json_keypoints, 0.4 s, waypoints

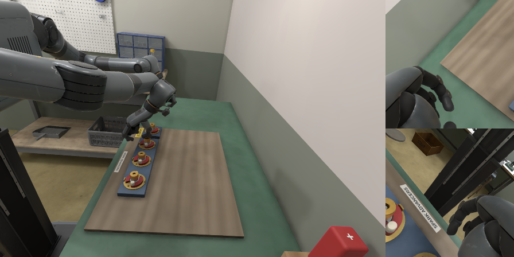R 399 140 61, 0 1 -100, -96 -28 0, 20, tips 18 21 106, 26 69 109, 6 44 70, -13 41 63. L 499 386 109, 0 0 -100, -96 29 0, 5, tips 17 -31 107, 25 -62 109, 6 -43 74, -13 -40 67. Base. Camera 558 -512 512, 8 86 -51, 99 -4 10
{"right": {"points": [399.4, 139.6, 181.2, 418.0, 145.9, 61.1, 380.0, 134.9, 61.2], "thumb": [18.3, 20.6, 105.6], "index": [26.0, 69.2, 109.1], "middle": [5.6, 44.3, 70.4], "ring": [-13.3, 41.1, 63.2]}, "left": {"points": [498.7, 385.4, 229.5, 487.0, 389.2, 109.5, 510.8, 382.0, 109.5], "thumb": [17.3, -31.1, 107.4], "index": [25.3, -61.6, 108.9], "middle": [5.6, -43.3, 74.5], "ring": [-13.1, -40.5, 66.5]}, "base": [0.0, 0.0, 0.000]}

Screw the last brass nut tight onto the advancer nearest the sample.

{"right": {"points": [426.5, 154.9, 185.2, 442.3, 160.6, 64.9, 405.7, 148.5, 65.7], "thumb": [16.8, 22.3, 106.8], "index": [25.9, 69.3, 109.1], "middle": [5.6, 43.8, 72.4], "ring": [-13.3, 40.6, 64.3]}, "left": {"points": [499.1, 386.9, 228.6, 487.4, 390.4, 108.6, 511.3, 383.2, 108.7], "thumb": [17.3, -30.6, 107.9], "index": [25.0, -61.5, 108.8], "middle": [5.6, -43.3, 74.6], "ring": [-13.2, -40.4, 66.6]}, "base": [-0.1, 0.0, 0.001]}
